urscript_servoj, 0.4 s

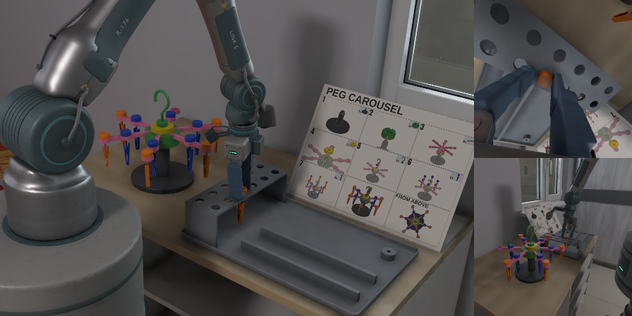R joints 21 38 119 12 16 53, 496 -160 107, 13 1 -99, 99 8 13, 33. Torso joints 243. Base. Camera -744 -704 835, 82 37 -44, 43 -90 3
servoj([0.3609, 0.6603, 2.0857, 0.2157, 0.2825, 0.9236])
rq_move(161)
set_torso([0.243])
set_base([0.000, 0.000, 0.0000])

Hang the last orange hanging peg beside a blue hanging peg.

servoj([0.3614, 0.6393, 2.0885, 0.2043, 0.3002, 0.9348])
rq_move(189)
